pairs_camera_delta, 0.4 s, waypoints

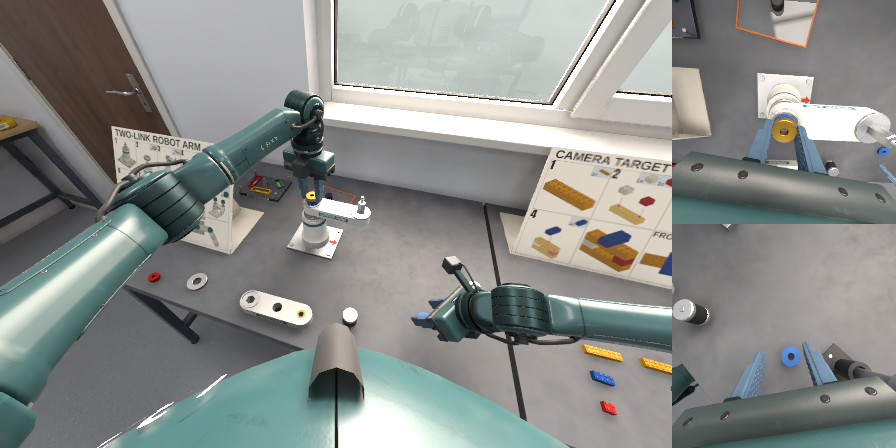R 199 194 520, -28 35 90, 79 -44 42, 51. L -62 -74 604, 0 71 70, 89 32 -32, 31. Base. Head 0 45. Camera 552, 0 -71 -71

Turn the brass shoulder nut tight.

R: position x=+0 y=+0 z=+0 | L: position x=+2 y=-2 z=+2 rotation rx=+0.0 ry=+36.3 rz=+36.3 grip=-11 | base forward=+0 left=+0 turn_left=+0.0
